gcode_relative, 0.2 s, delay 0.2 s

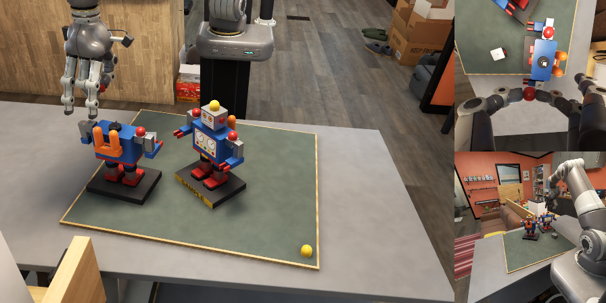R 679 -288 296, -1 1 -100, 98 -19 -1, 19, tips 0 -24 158, 30 94 176, 0 18 159, -30 95 176. Base. Camera 1499 43 752, -80 -1 -60, -4 100 5

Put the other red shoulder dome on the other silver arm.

G91 G1 X4.5 Y-6.0 Z-25.9 A0.0 B0.0 C0.0 S3.7
